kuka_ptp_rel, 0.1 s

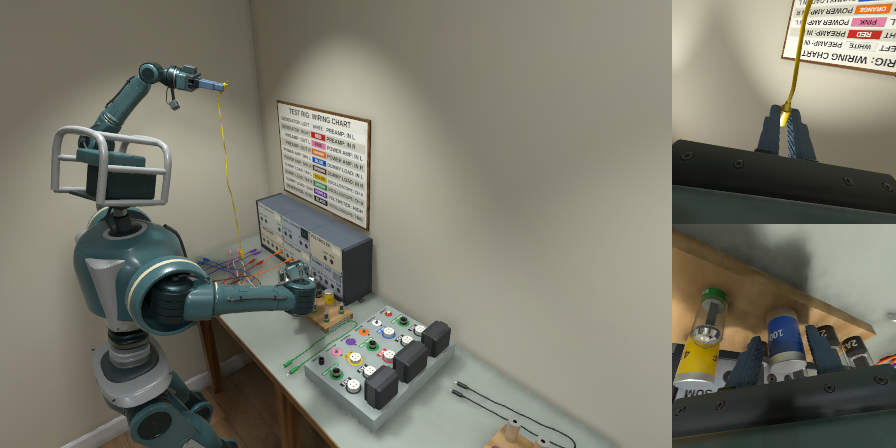R joints 73 18 -100 77 65 -44 24, 558 8 853, 35 35 -87, -71 71 0, 50. L joints -7 133 56 78 141 -55 -2, 439 223 1604, 79 -56 -23, 58 82 0, 10. Torso joints 447. Base. Camera -137 -1056 1779, 56 70 -44, 77 -64 -2

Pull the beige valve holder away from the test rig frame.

L: GRIP(0.0)
